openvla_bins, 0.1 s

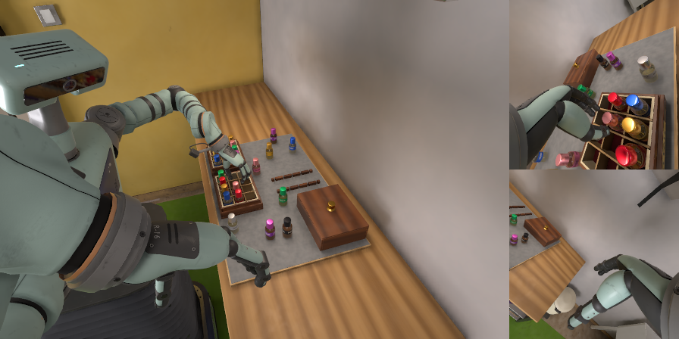R -45 119 278, 7 77 64, 96 -22 16, 81, tips 13 -10 103, 18 89 104, 3 90 105. L -58 29 882, 5 77 64, -93 -20 31, 30, tips 13 -18 105, 18 -61 106, 3 -60 106. Base. Camera 685, -7 -77 -64

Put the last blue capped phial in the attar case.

128 128 128 128 128 128 255 128 128 128 128 128 128 128 128 128 138 118 136 128 127 126 94 128 128 128 128 128 128 128 128 128 128 128 128
